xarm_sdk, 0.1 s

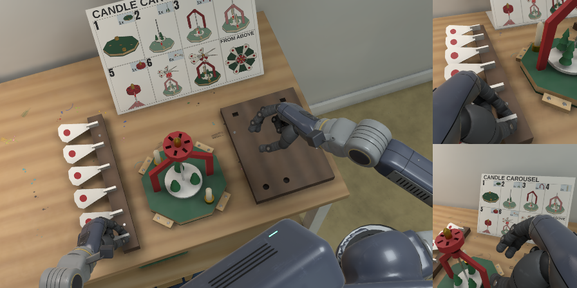R 430 -162 266, 10 67 -74, 99 0 14, 29, tips 15 25 124, 24 69 125, 6 69 125, -10 40 66, -21 39 59. L 402 180 20, -1 -56 -83, -100 1 0, 0, tips 16 -39 124, 16 -55 126, 6 -44 67, -10 -40 59, -21 -40 54. Base. Camera -37 88 1307, 42 -14 -90, -32 -95 -1
right.set_servo_cartesian([430.2, -162.4, 265.7, 169.5, -41.5, 96.8])
right.set_gripper_position(261)
right.move_thumb(15.1, 24.6, 124.3)
right.move_index(24.1, 69.0, 125.5)
right.move_middle(6.1, 69.0, 124.9)
right.move_ring(-9.6, 40.2, 65.8)
right.move_little(-20.9, 38.5, 59.1)
left.set_servo_cartesian([402.0, 180.3, 19.6, 179.9, -34.0, -90.5])
left.set_gripper_position(0)
left.move_thumb(16.1, -38.6, 124.5)
left.move_index(16.4, -55.0, 125.7)
left.move_middle(6.3, -44.0, 67.0)
left.move_ring(-9.6, -40.1, 59.3)
left.move_little(-21.1, -39.7, 53.8)
base.move(0.0, 0.0, 0.0)

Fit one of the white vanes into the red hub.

right.set_servo_cartesian([430.6, -162.3, 265.6, 169.6, -41.5, 96.8])
right.set_gripper_position(263)
right.move_thumb(15.3, 24.7, 124.3)
right.move_index(24.0, 68.7, 125.4)
right.move_middle(6.1, 69.1, 124.9)
right.move_ring(-9.7, 40.1, 65.8)
right.move_little(-20.8, 38.4, 58.2)
left.set_servo_cartesian([403.1, 180.2, 45.0, 179.6, -33.9, -90.4])
left.move_thumb(16.1, -47.2, 122.0)
left.move_index(17.6, -46.5, 122.7)
left.move_middle(6.3, -44.0, 64.0)
left.move_ring(-9.7, -40.7, 57.5)
left.move_little(-20.9, -40.0, 52.5)
